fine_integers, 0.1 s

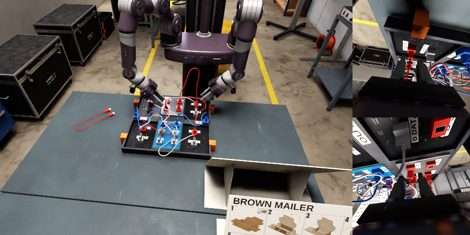R 356 -210 111, 2 63 -77, -100 2 0, 36. L 297 9 102, -2 -64 -77, 100 -4 0, 30. Base. Camera 1230 -67 837, -72 -5 -69, -8 100 0
35602,-21033,11095,-17991,18415,6439,3580,29672,947,10187,18554,17847,-6743,2980,0,0,0

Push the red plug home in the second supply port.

35451,-20520,10203,-17963,18444,6424,3581,29681,942,10180,18556,17848,-6746,2980,-4,-1,1
